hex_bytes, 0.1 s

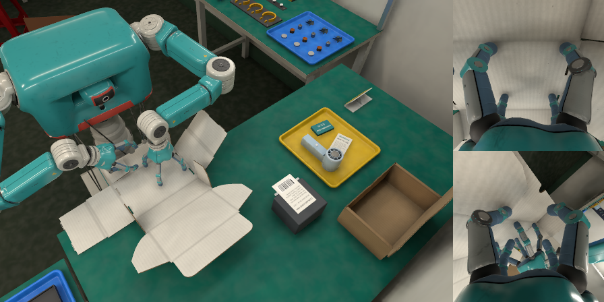R -328 892 619, 55 70 45, 55 -71 44, 75, tips 0 -42 123, 46 0 123, 0 46 123, -46 0 123. L -209 928 606, 1 100 -1, 11 1 99, 119, tips 0 66 123, 66 0 123, 0 -66 123, -66 0 123. Base. Camera 941, 0 81 59, 100 0 0

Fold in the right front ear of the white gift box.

8058477528008008006008008008008008008008008008008008008008008008008008008000F6800800800800800800800800800800800800800800800
